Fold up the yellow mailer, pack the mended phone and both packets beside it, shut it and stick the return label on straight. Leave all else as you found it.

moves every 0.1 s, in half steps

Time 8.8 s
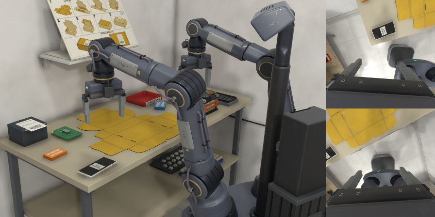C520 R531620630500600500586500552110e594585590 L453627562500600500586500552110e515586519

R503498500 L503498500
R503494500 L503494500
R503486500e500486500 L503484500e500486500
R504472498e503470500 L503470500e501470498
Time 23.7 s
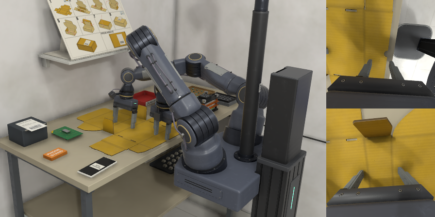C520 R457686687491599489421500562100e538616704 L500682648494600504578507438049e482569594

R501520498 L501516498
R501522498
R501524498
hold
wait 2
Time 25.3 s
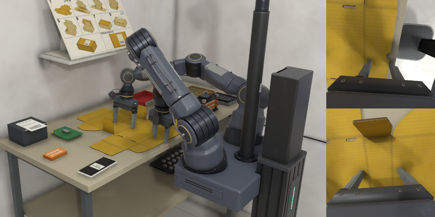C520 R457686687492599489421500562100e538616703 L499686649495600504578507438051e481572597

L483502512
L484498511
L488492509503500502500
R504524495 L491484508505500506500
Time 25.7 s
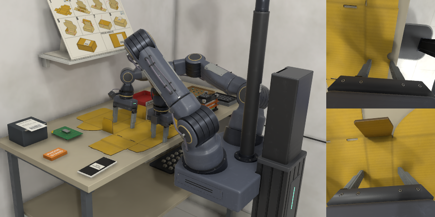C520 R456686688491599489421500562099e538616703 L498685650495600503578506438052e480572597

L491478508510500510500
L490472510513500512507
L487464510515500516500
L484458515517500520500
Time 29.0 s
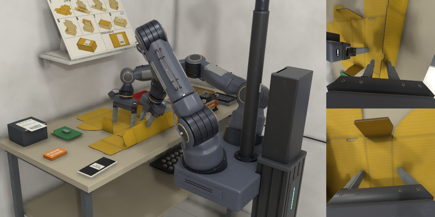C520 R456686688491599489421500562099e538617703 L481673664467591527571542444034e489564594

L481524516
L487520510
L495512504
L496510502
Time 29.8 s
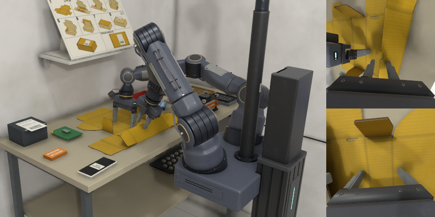C520 R456686688491599489421500562099e538617703 L478676666467591526571542443034e487567597

L507462488483500480500
L517444470479500474500
L530440450479500474500
L541458426486502482500
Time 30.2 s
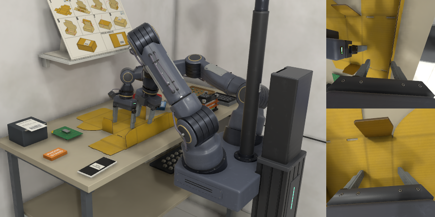C520 R456686688491599489421500562099e538617704 L481666660483598514576522439060e483565588

L548484403
L549498392
L542504394
L521526403
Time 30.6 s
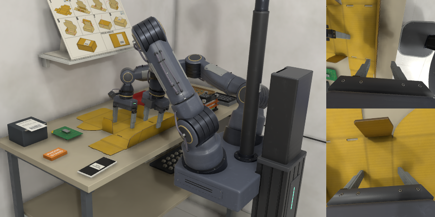C520 R456686688491599489421500562099e538617703 L491664639486598512576518438060e489558572

L497548418
L477562435
L468564453
L469558464
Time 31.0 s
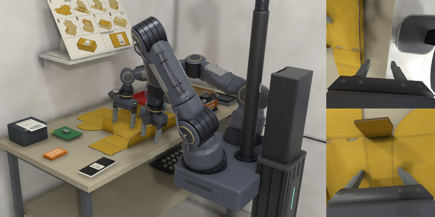C520 R456686688491599489421500562099e538617703 L487676625486598512576518438060e488558569

L472546471
L466526489
L455512506
L450502523e474520501
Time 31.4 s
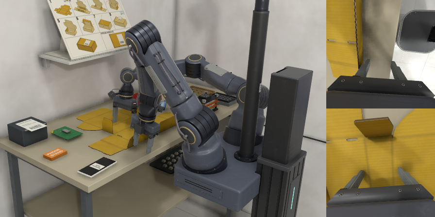C520 R456686688491599489421500562099e538617703 L479683622487598511576518438060e483561571

L456500532e472522507
L463500542498500499500
L475498549496500495500
L492498554492500491500
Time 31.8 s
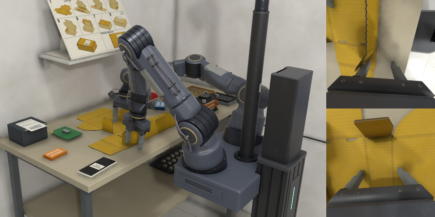C520 R456686688491599489421500562099e538617703 L471683630488599510577515438059e477566574

L506498555490500490500
L521496548491500488500
L530494543491500488500
L532494537493500490500
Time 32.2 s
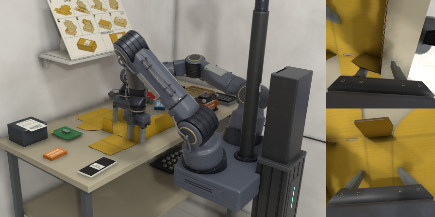C520 R456686688491599489421500562099e538617703 L474683641497600503578504437060e473571582

L530494530495500494460
L525494524497500498460
L518494519500500500460
L512496511
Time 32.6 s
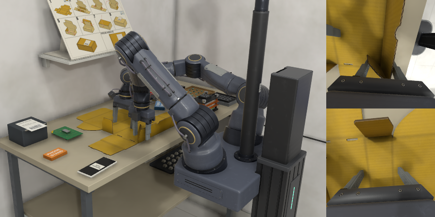C520 R456686688491599489421500562099e538617703 L479681647500600500578500437060e474573587

hold
hold
hold
L500500497500500500460
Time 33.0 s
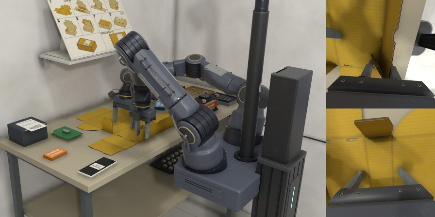C520 R456686688491599489421500562099e538617703 L480681647500600500578501437034e474573587

L500500497500500500466
hold
hold
hold
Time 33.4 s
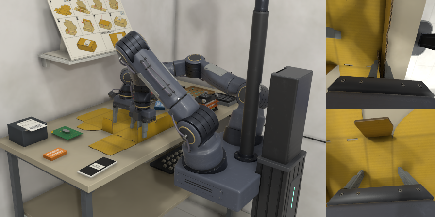C520 R456686688491599489421500562099e538617703 L480681647499600501578501437009e474573587

hold
hold
L502500497
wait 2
R506500495
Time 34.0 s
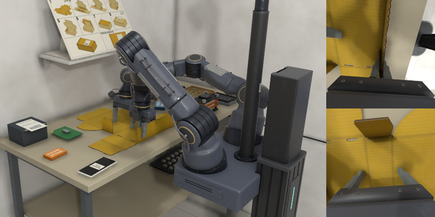C520 R456686688491599489421500562099e538617704 L480681647499600501578501438008e474573587

R512474497500500500461
R534446501503502500500
R562430507508502496500
R584430511510500493500
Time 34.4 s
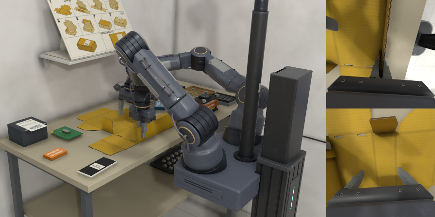C520 R465675689493600493422499562091e544609706 L480681647500600500578501437008e474573586

R596436512510500490500e566444522
R604444506510502493500
R606454492511502496500
R603472470510500500500
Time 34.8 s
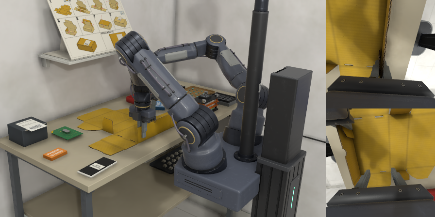C520 R486664689497600501422497563060e560595710 L480681647500600500578501437008e474573586

R601488449508500503500e576450502
R599496439507500508500e574456498
R596498440507500508500e567456491
R598500436508500509500e566452482
